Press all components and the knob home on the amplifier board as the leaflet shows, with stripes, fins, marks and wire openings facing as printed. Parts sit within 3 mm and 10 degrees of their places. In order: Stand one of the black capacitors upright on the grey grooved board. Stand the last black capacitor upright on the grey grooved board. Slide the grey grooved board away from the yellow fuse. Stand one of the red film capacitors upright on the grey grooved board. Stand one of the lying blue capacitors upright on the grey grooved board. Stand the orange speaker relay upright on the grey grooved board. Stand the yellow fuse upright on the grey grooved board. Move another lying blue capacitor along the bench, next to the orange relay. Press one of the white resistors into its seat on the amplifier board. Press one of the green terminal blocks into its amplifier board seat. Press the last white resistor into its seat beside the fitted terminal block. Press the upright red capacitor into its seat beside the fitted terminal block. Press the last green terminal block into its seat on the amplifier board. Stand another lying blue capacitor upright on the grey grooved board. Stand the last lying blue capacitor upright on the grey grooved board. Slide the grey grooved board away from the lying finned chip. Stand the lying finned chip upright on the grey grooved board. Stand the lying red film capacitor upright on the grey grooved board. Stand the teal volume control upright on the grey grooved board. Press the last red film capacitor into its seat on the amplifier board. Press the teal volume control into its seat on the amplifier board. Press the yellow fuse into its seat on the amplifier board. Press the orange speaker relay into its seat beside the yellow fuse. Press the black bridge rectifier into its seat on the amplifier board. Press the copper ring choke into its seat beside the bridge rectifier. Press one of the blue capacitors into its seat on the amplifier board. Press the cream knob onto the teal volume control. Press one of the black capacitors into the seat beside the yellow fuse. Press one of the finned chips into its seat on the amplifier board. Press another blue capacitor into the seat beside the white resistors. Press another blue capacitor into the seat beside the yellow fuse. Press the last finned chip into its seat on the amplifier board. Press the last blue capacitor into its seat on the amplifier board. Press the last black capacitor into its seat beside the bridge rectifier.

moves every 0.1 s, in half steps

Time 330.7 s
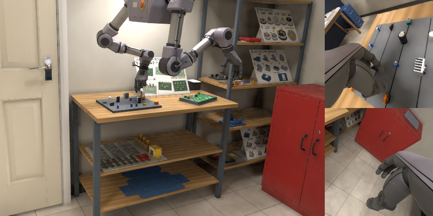C516 R591569667485598485585521549060t515509625i524584626m505584625r486585622l464584610e513554636 L465617773500599511524489596014t515474625i522433626m505456574r489460566l473462559e412534753

L424462454483540503500
L442468465485532502500
L453474472489526502500
L476486487494514501500
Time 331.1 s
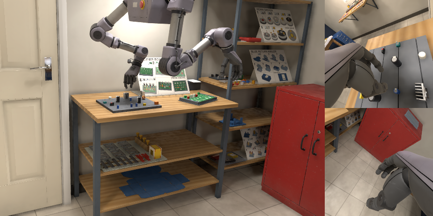C516 R591569667485598485585521549060t515509625i524584626m505584625r486585622l464584610e513554636 L453610765501600502546498589014t515474625i522433626m505456574r489460566l473462559e403525751

L492494495
hold
hold
B499500500
